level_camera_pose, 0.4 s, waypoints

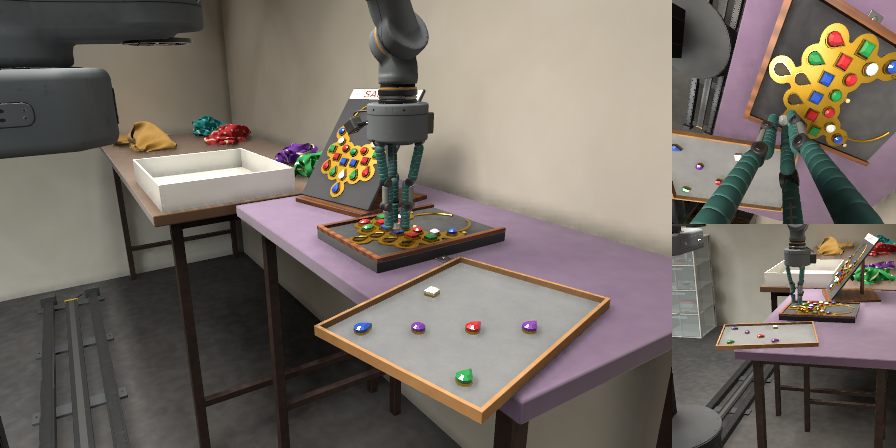R 97 254 826, -1 100 -1, -10 1 99, 16. Camera 325, -1 30 95, 100 3 0
R524563456499600499490501599016

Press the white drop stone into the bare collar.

R517565470499600499501501600010
